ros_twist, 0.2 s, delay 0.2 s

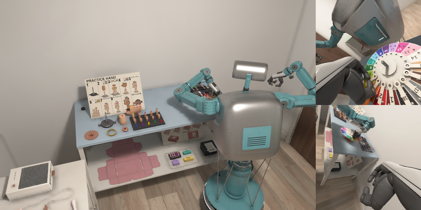R 401 -351 165, 0 0 -100, 67 74 0, 8, tips 17 31 106, 18 63 108, 6 43 74. L 462 96 56, 2 -1 -100, 71 71 1, 0, tips 18 -35 107, 19 -54 108, 6 -44 68. Base. Camera -1197 705 1221, 81 -8 -58, -11 -99 -2

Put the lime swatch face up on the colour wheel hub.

right_twist: {linear: {x: 0.000, y: 0.000, z: 0.000}, angular: {x: 0.00, y: 0.00, z: 0.00}}
right_gripper: {position: 0.008}
right_thumb: {thumb_x: 0.000, thumb_y: 0.000, thumb_z: 0.000}
right_index: {index_x: 0.000, index_y: 0.000, index_z: 0.000}
right_middle: {middle_x: 0.000, middle_y: 0.000, middle_z: 0.000}
left_twist: {linear: {x: 0.000, y: 0.000, z: 0.009}, angular: {x: 0.00, y: 0.00, z: 0.00}}
left_gripper: {position: 0.010}
left_thumb: {thumb_x: 0.000, thumb_y: 0.000, thumb_z: 0.000}
left_index: {index_x: -0.002, index_y: -0.017, index_z: -0.001}
left_middle: {middle_x: 0.000, middle_y: 0.000, middle_z: 0.005}
cmd_vel: {linear: {x: 0.000, y: 0.000}, angular: {z: 0.00}}
